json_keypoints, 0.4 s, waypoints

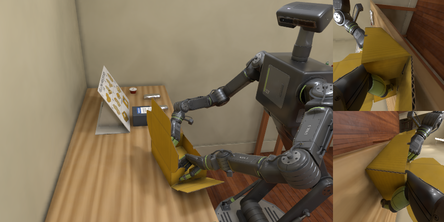R 558 -100 826, 69 9 -72, -18 98 -5, 38, tips 15 18 124, 21 72 125, 4 72 125, -13 72 122, -27 74 110. L 518 116 824, 76 12 -64, -17 99 -1, 0, tips 16 -32 124, 21 -50 125, 4 -46 125, -12 -47 121, -28 -51 109. Base. Camera 714 904 1565, -14 -87 -47, -99 15 2
{"right": {"points": [475.5, -110.6, 912.6, 563.0, -128.5, 827.3, 552.6, -71.4, 824.4], "thumb": [15.3, 18.4, 124.2], "index": [20.9, 71.6, 125.1], "middle": [4.2, 71.6, 124.9], "ring": [-12.5, 72.4, 121.8], "little": [-27.0, 74.4, 109.6]}, "left": {"points": [427.1, 101.2, 900.7, 516.6, 126.2, 824.1, 520.0, 106.0, 824.3], "thumb": [15.7, -32.4, 124.0], "index": [21.3, -49.9, 124.8], "middle": [4.4, -45.9, 124.8], "ring": [-12.5, -46.6, 121.5], "little": [-27.7, -50.7, 108.7]}, "base": [0.0, 0.0, 0.000]}

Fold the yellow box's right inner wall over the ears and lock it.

{"right": {"points": [472.8, -115.5, 915.0, 563.5, -129.0, 832.9, 553.1, -75.1, 830.9], "thumb": [15.3, 21.3, 124.3], "index": [21.0, 71.2, 125.2], "middle": [4.2, 71.4, 124.9], "ring": [-12.5, 72.5, 121.7], "little": [-27.1, 74.5, 109.6]}, "left": {"points": [425.6, 101.6, 894.2, 516.8, 126.3, 819.5, 520.1, 106.6, 819.6], "thumb": [15.9, -36.5, 122.6], "index": [20.7, -46.8, 123.8], "middle": [4.6, -44.8, 124.1], "ring": [-12.7, -47.2, 122.0], "little": [-27.9, -50.7, 108.7]}, "base": [0.0, -0.1, 0.000]}
